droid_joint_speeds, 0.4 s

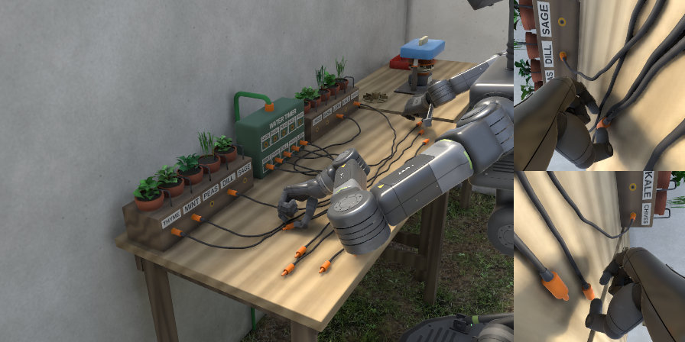R joints 99 86 -121 125 17 -73 49, 400 -501 820, -2 -67 -74, 100 -2 0, 12, tips 17 28 107, 17 66 108, 7 44 74, -10 40 66, -21 39 59. L joints 59 58 -77 125 11 -92 40, 460 318 807, 13 66 -74, -98 21 1, 12, tips 17 -28 106, 17 -66 108, 6 -44 74, -10 -40 66, -21 -39 60. Torso joints 228. Base. Camera -141 1270 1524, 53 -73 -44, -83 -56 -6

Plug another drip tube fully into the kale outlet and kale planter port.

[-0.04, -0.03, -0.02, -0.03, -0.04, 0.02, 0.05, 0.88, 0.000, 0.000, 0.000, 0.000, 0.000, 0.000, 0.000, 0.000, 0.000, 0.000, 0.000, 0.000, 0.000, 0.000, 0.000, -0.12, 0.17, -0.02, 0.26, -0.08, -0.06, 0.09, 0.88, 0.000, 0.000, 0.000, 0.000, 0.000, 0.000, 0.000, 0.000, 0.000, 0.000, 0.000, 0.000, 0.000, 0.000, 0.000, 0.000, 0.000, 0.000, 0.000]
